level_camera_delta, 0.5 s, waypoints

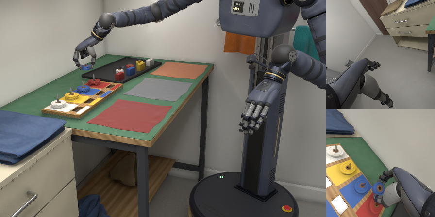R -343 469 1644, 0 100 1, -100 0 0, 32, tips 15 22 124, 23 69 125, 6 69 125, -10 43 56, -22 41 51. L 280 483 1062, 0 100 0, 71 0 70, 96, tips 15 12 123, 21 -106 124, 4 -106 125, -13 -107 122, -28 -104 102. Base. Camera 596, 0 38 93, 100 0 0

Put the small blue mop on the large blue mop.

R489529462499498500485t502521494i499489497m500491497r500500500l501500501 L500500500500500500500 B500500500
